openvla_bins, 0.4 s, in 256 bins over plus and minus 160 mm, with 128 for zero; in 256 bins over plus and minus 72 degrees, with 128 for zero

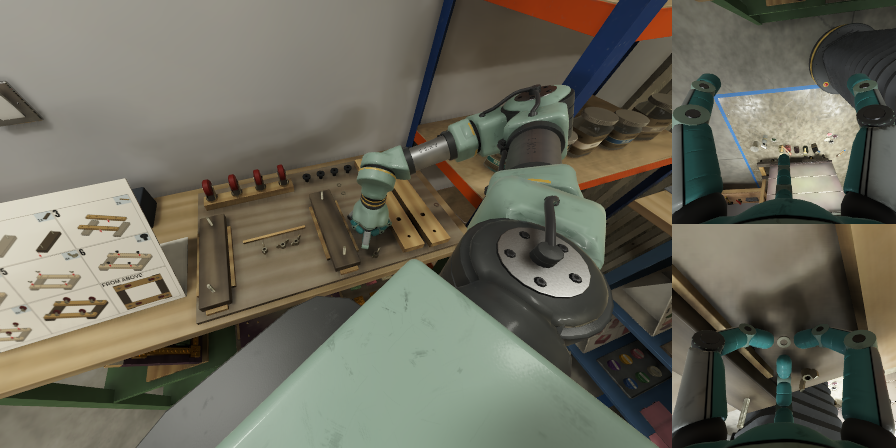R 88 37 709, 0 61 79, 75 53 -41, 26, tips 0 -21 133, 18 10 132, -18 11 133. L -510 276 186, 0 61 79, 74 -53 41, 142, tips 0 82 147, 71 -41 147, -71 -41 147. Base. Head -42 52. Camera 598, 0 -61 -79

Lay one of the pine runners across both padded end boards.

128 110 105 128 128 128 46 128 128 128 128 128 128 128 128 128 128 128 128 128 128 128 255 128 128 128 128 128 128 128 128 128 128 128 128 128 128
